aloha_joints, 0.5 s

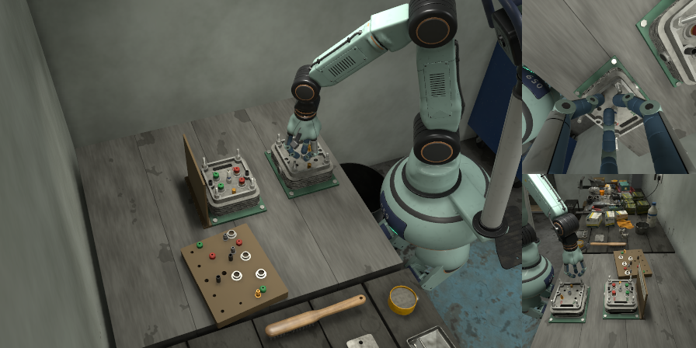R joints 30 0 129 7 43 36, 277 -164 145, -1 0 -100, 34 -94 0, 15, tips 0 -16 147, 13 8 146, -13 8 146. Torso joints 238. Base. Camera 791 885 1287, -24 -64 -73, -94 34 1
[0.520, 0.002, 2.256, 0.114, 0.748, 0.631, 0.10, 0.000, -0.016, 0.147, 0.013, 0.008, 0.146, -0.013, 0.008, 0.146, 0.238, 0.000, 0.000, 0.000]

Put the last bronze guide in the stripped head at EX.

[0.187, 0.103, 2.145, 0.051, 0.744, 0.784, 0.12, 0.000, -0.017, 0.147, 0.015, 0.009, 0.146, -0.015, 0.008, 0.146, 0.238, 0.000, 0.000, 0.000]
